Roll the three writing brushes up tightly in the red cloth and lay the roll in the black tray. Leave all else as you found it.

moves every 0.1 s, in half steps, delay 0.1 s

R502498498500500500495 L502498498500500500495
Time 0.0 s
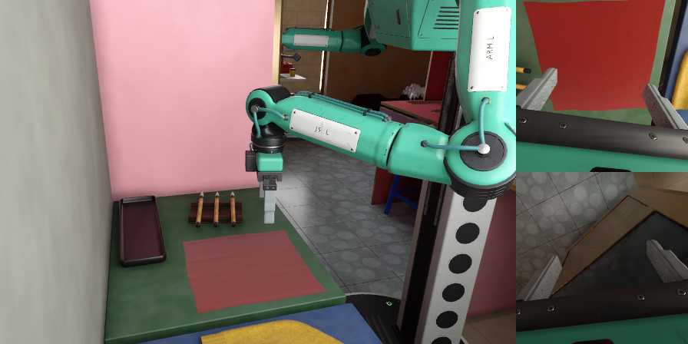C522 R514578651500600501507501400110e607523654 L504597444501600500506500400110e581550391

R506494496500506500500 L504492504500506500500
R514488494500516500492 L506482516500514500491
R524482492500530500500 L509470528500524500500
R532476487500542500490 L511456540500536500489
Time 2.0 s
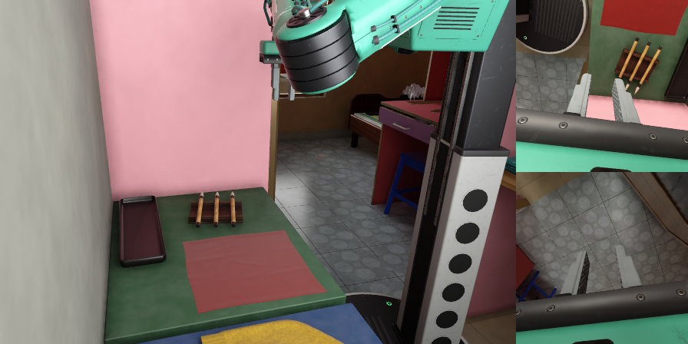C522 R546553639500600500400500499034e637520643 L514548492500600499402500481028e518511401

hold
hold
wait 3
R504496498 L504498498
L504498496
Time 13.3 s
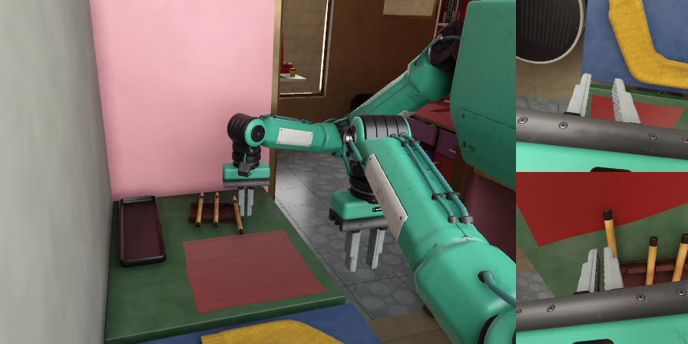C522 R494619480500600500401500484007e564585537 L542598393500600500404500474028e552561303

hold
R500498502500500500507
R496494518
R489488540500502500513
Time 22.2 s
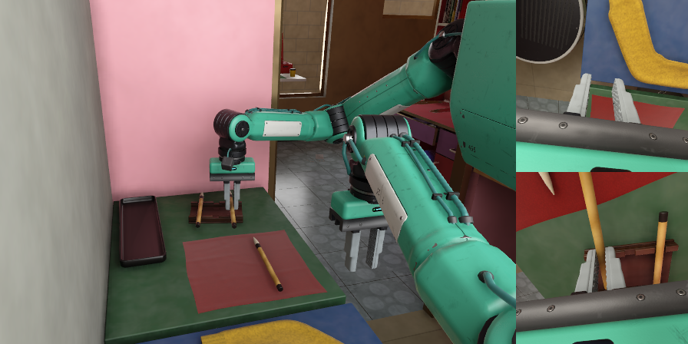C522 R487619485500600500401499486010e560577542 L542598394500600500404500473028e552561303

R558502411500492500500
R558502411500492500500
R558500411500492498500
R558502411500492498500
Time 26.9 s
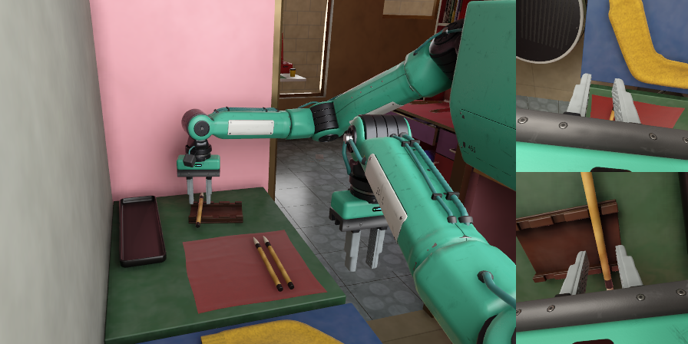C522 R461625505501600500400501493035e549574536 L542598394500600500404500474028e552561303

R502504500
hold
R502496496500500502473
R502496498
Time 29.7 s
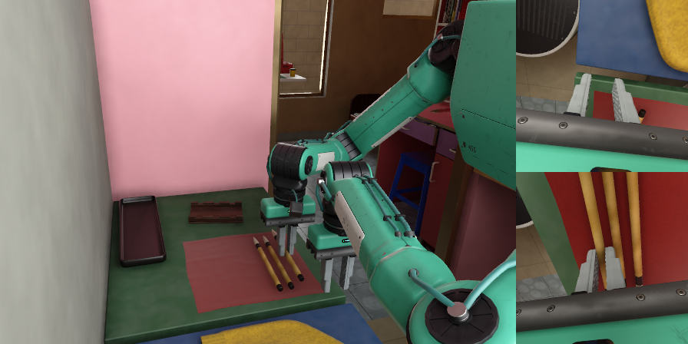C522 R516627450500600500403500474010e562591528 L537622412500600500404500474028e548569320

hold
R504506500500498500500
R504514500
R498514498
R490508496
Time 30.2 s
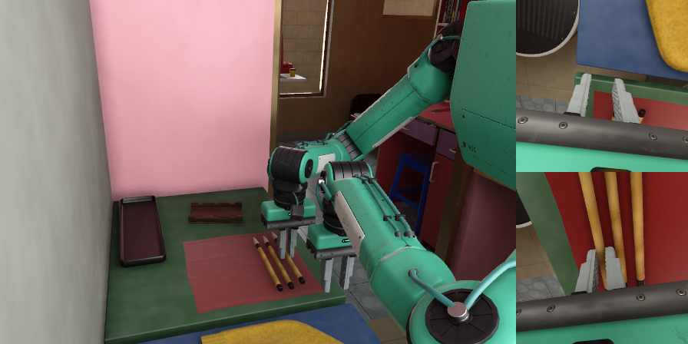C522 R516630450500600500404500473010e563591528 L537622412500600500404500474028e548569320

R486502496
R488500496500500500505
hold
hold
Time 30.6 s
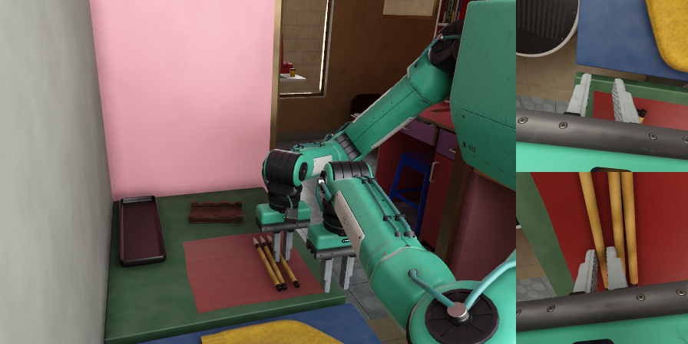C522 R514630450500600500404500474015e562591527 L537622412500600500404500474028e548569320

hold
R502494500
R500476500e486490502
R502458506500500500505 L502500502
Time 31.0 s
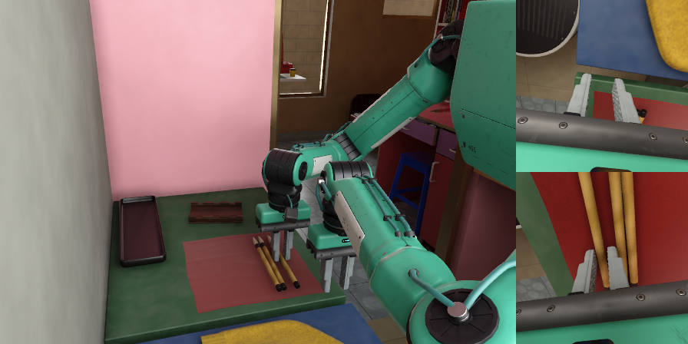C522 R514628450500600500404500473015e561591527 L537622412500600500404500474028e548569320

R509460532 L498500516
R517474564500500500505 L493500534
R522490586 L485502558
R522502590500500500503 L481504572
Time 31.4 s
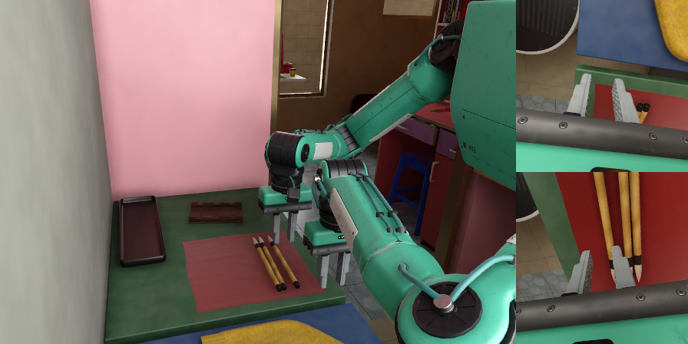C522 R516623462500600500404500473025e566585538 L535623419500600500404500474028e546570327

R518514578 L485516564
R515522558 L489528546
R509528528 L494532522
R504530508e508498506 L500530506
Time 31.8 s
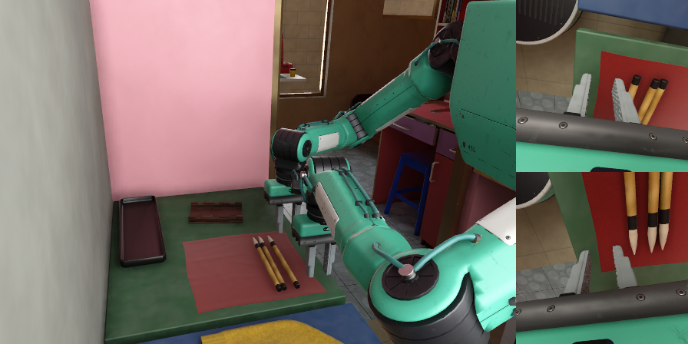C522 R519627475500600500404500473028e574580549 L532628430500600499404500473028e544572338

R502526500 L502524498
R502516498 L502516498
R502508498
L502502498500502500500
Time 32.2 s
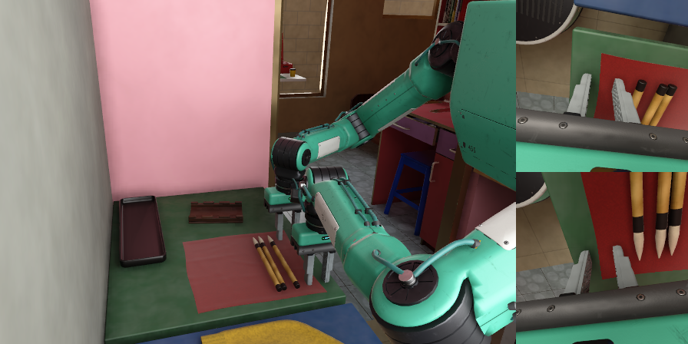C522 R519631475500600500404500473028e575580549 L532632430500600500404500474028e545574338

hold
hold
R500502498500500500493 L500502498500500500493
R498502498500500500486 L498502498500500500486
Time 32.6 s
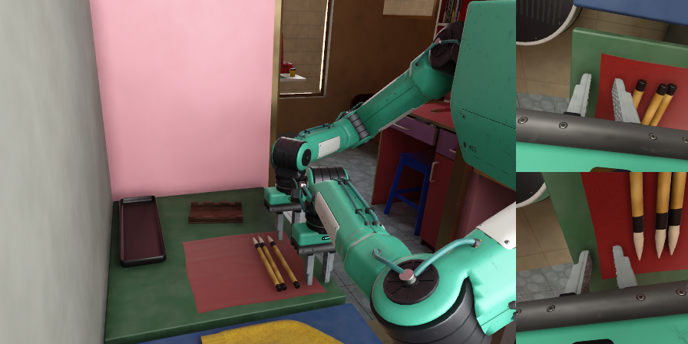C522 R519631475500600500404500473021e575580549 L531632430500600499403499474025e545574338

R496502498 L496502498
R496502498502500500493 L496502498502500500493
R494502496502500500493 L494502496502500500493
R496502496500500498495 L496502496500500498495
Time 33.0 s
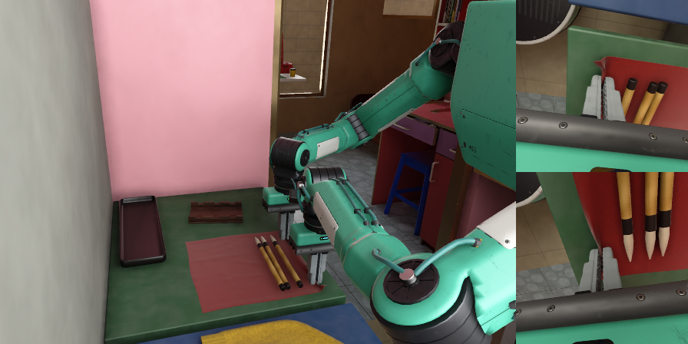C522 R518631475500600500404500473004e574581548 L530632430499600500403500474003e545573338

R496502498 L496502496
R496502498500500500500 L496502496
L496502496
R500502498
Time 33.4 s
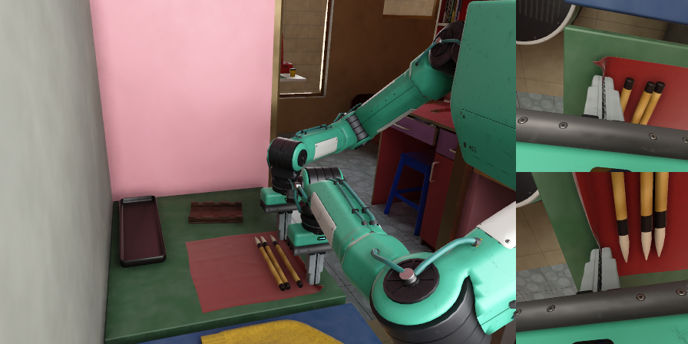C522 R517631474500600500404500474002e573581547 L529632430500600500403500474002e545573338

hold
hold
hold
hold
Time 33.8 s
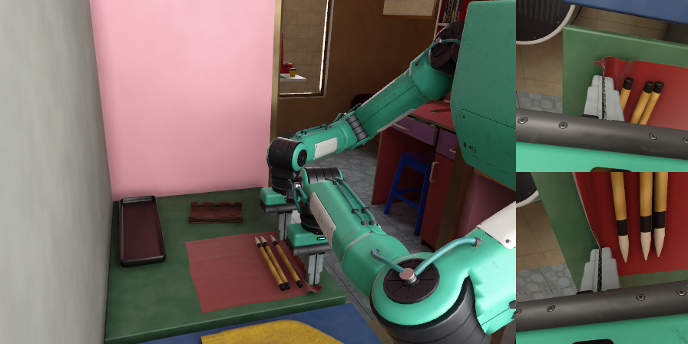C522 R517631474500600500404500474002e573581547 L529632430500600500403500474002e545573338

hold
R494488496 L494488496
R486472494 L488474494
R478464492 L478466492
R474466489 L472466491e486474494
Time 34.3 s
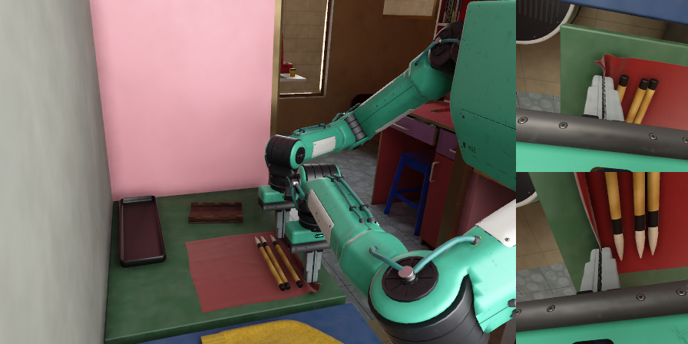C522 R514628474500600500404500474002e570581546 L527629429500600500403500474002e543571337

R466476489 L466476489e488476494
R460488489 L460488487
R462500489 L464502489
R468508489 L468510491500500502500
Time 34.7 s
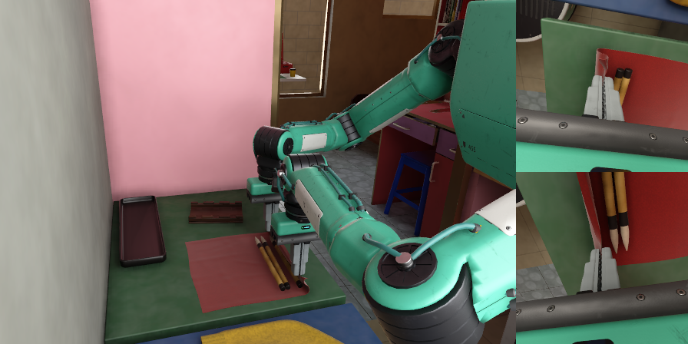C522 R506624471500600500404501474002e564581541 L519625427501600500403501474002e541567336

R476514490 L474512493
R480514492500500502512 L478512492500500502512
R488508494
R498500498 L498502498
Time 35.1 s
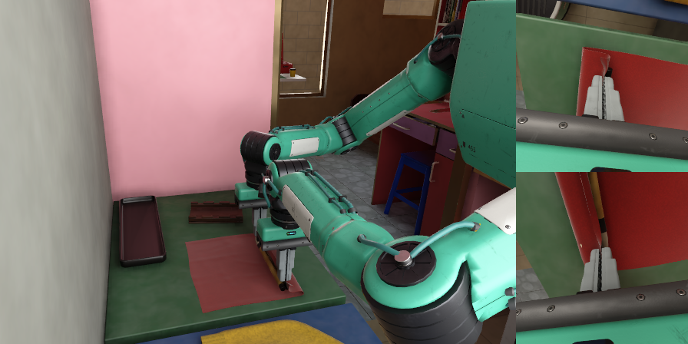C522 R501627470500600500404500474013e562583538 L513628425500600500403500474014e541567337

hold
R500498498500500500503 L498498498500500500503
R480498492 L480496492
R456496487500500500506 L456494487500500500506
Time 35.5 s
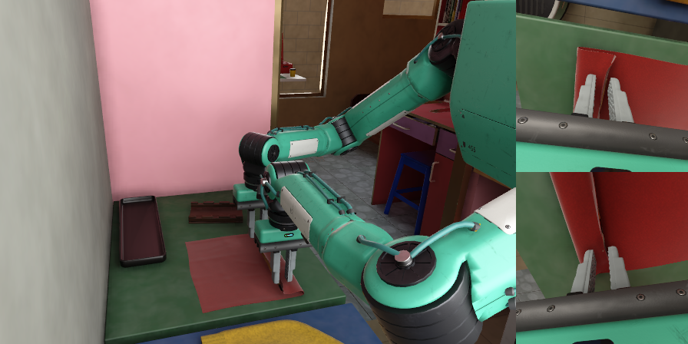C522 R500627469500600500404500473017e561583537 L512628425500600500403500474017e541567337

R434486481 L434486481
R419478476500500500503 L420478478502500500503
R411478474e433484445 L411480476
R407486474 L407486474
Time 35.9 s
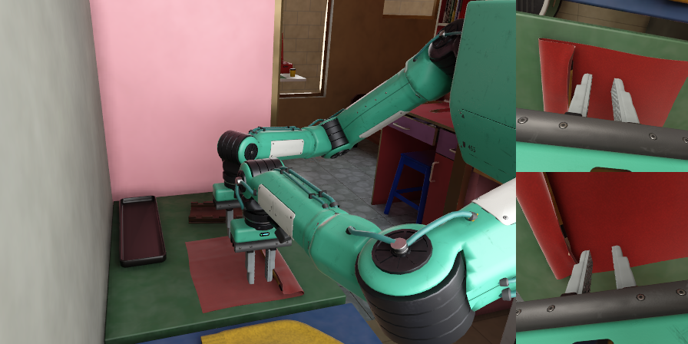C522 R484624465501600500404501474026e549581526 L496625421500600500403500474026e538562338

R409494474 L409494476
R417498476 L416498478e483474534
R436498479 L434500481
R456498487 L456498487
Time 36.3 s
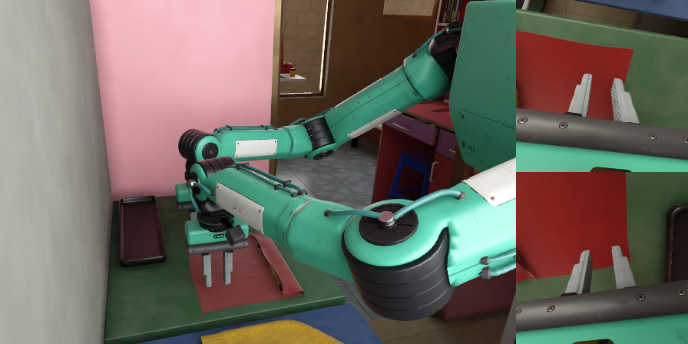C522 R464624460501600500404501474026e538578514 L477624416501600500403501474026e535557344

R478498492 L480496494
hold
L502498498
hold
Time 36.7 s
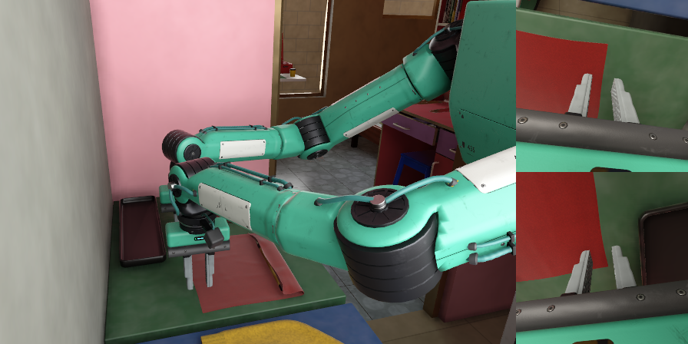C522 R460624459500600500404500474026e536577512 L472624415500600500403500474026e535556346

R502502498 L502502498
R506514500 L506516498
R508526502 L510528498498498502500
R508528502 L508528498
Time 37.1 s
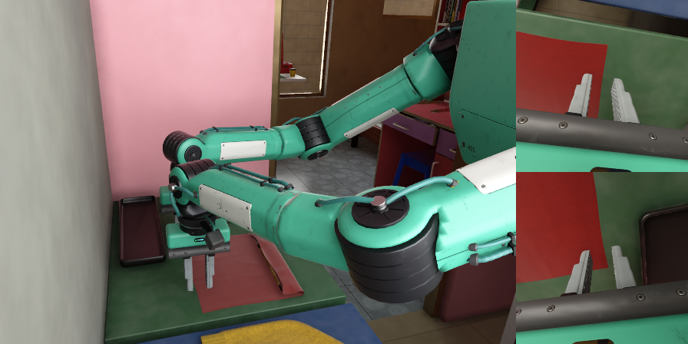C522 R460626459500600500404500474026e537578512 L473627414500600500403500474026e535558346

R504524500500500502500 L504522498
R502518498 L502518498
R504512498500500500494 L504514498500500500494
R506506500 L506508500
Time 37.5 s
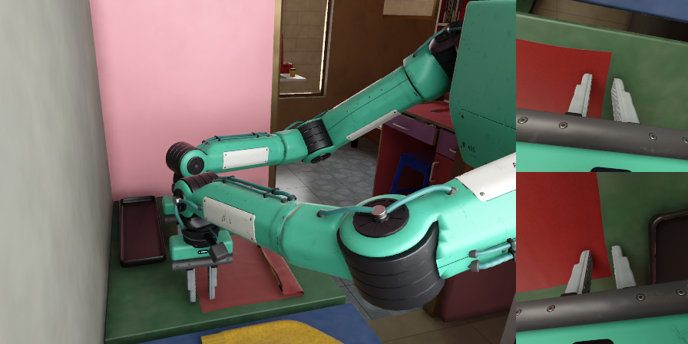C522 R461631459500600500404500474026e538580511 L473632414500600499404499473026e536560347

R506504500500500500490 L506504500500500500492
R506504500 L506504500
R506504500500500500494 L506504500500500500494
R508504502 L508504500
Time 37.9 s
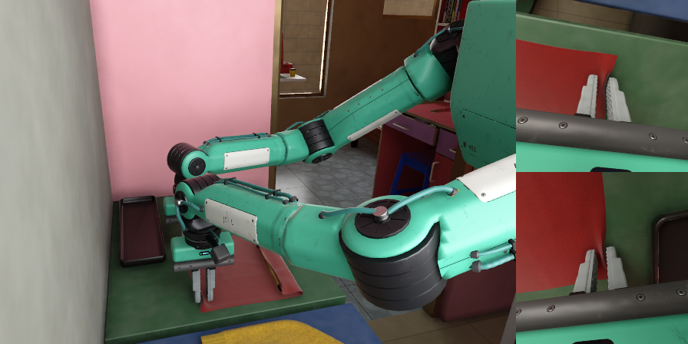C522 R462631459500600500404500474005e539580512 L474632415500600499404500474005e536560347

R508504502500500500495 L508504500500500500495
R510504502 L510504500
R510504502 L510504500
hold
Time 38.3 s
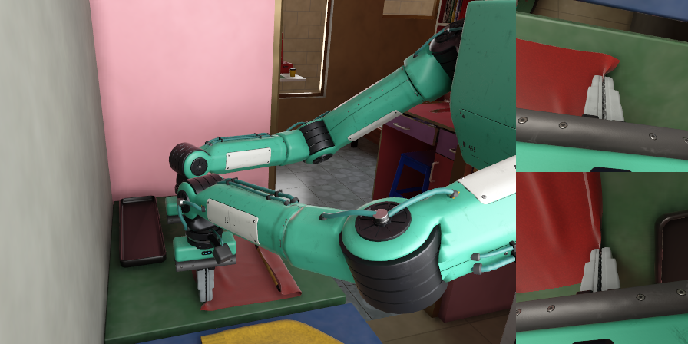C522 R463631460500600500404500474002e539580513 L475632415500600499404499473002e537561346

hold
hold
hold
hold
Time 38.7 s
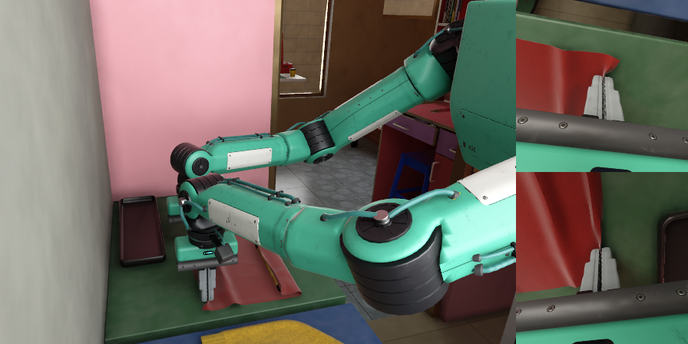C522 R463631460500600500404500474002e539580513 L476632415500600500404500474002e537561346

hold
hold
hold
hold
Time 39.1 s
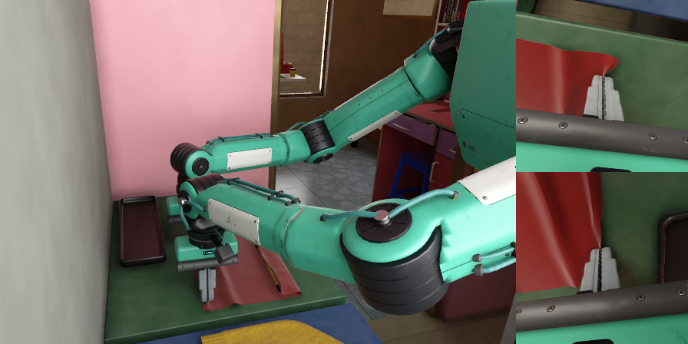C522 R463631460500600500404500474002e540580513 L476632415500600499404500474002e537561346

hold
hold
R512484502 L512484500
R522462506e502490522 L522462504
R534436509 L534436507
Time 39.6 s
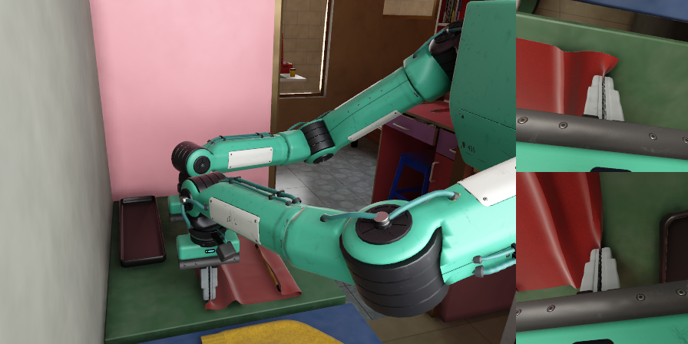C522 R465628460500600500404500474002e540580516 L478629415500600499404499474002e536560344

R546420511 L548422511
R558418513 L560420513e493474472
R566424515500500500500e513476550 L566426515
R574436518e515462564 L576438516
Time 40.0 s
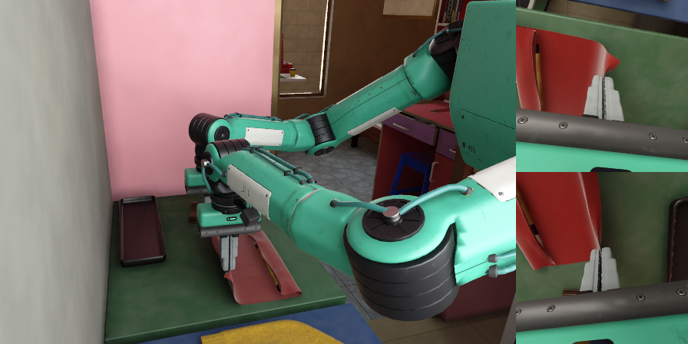C522 R477611463499600500404499474002e543576526 L489612419499600499404499473002e535555337

R584446522e519452572 L584448520
R592460522e526450575 L592464522
R597476524e533456571 L596478522
R599492524e545474561 L598496522
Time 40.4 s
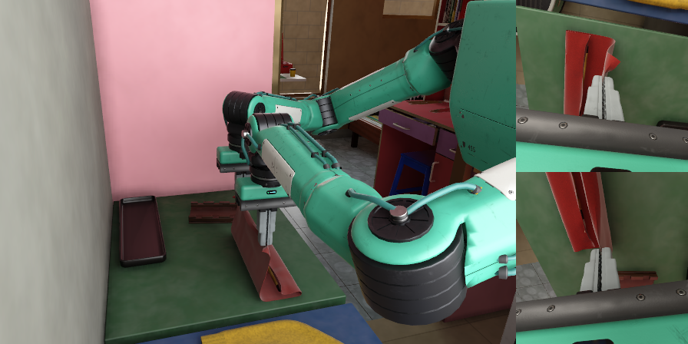C522 R496603469499600500404499474002e550566543 L509604424499600499404499474002e536555335

R599506524e553486553 L599508524
R597524524 L597524524
R590538522 L588536520
R580550518 L578550518
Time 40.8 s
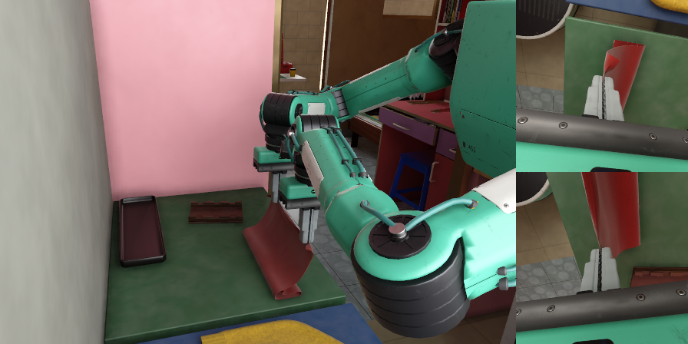C522 R517608474499600500404499473002e562564554 L529609430499600499404499473002e539562338

R566556515 L566558515
R550560511e542510515 L550560511
R536558509e534514507 L536556507
R526548505 L526548503
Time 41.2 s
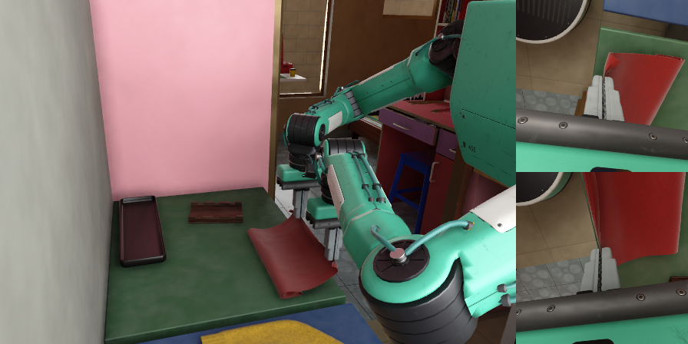C522 R528621477500600500404500474002e572565559 L540622433500600499404499474002e543570340

R520538504500500500520 L518538502500500500520
R512520502 L512520500
L504504500
hold
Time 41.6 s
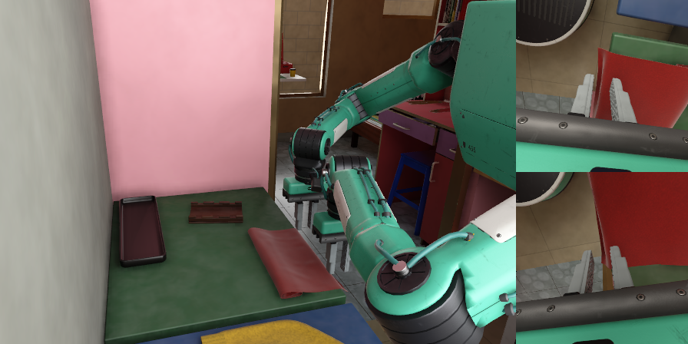C522 R530626478500600500404500473022e575566559 L542627433500600499404499474022e544573341

R500496498 L500496498
R498480498 L500480498
R492466494 L492468498
R470474481 L466476499
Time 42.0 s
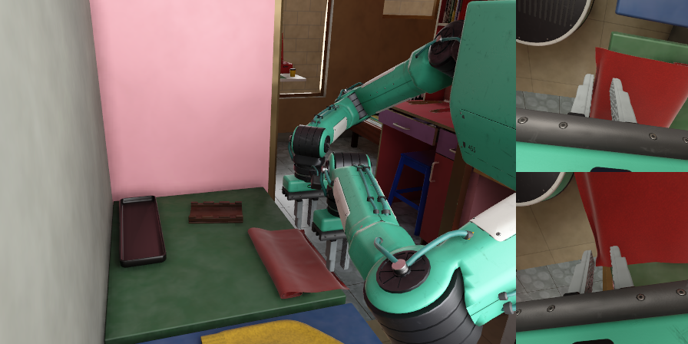C522 R529622478500600500404500474022e573565559 L541623433500600499404499473022e543572340

R445492469 L438492495
R433506465 L426504494
R435508467 L428508493
R449506473 L444506495
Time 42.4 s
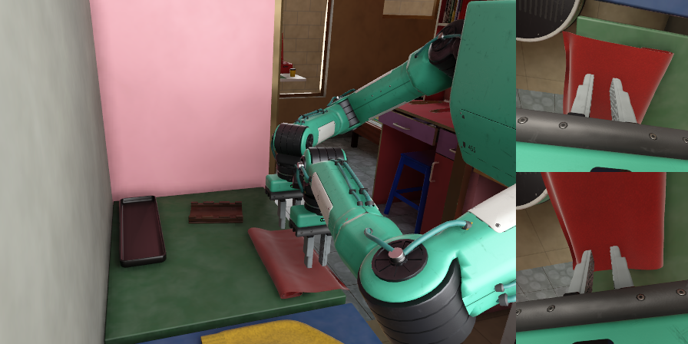C522 R516623471500600500404500473022e564572550 L526624432500600499404500473022e541568341

R464502481 L460502497
R482500490 L480500496
hold
R502498498
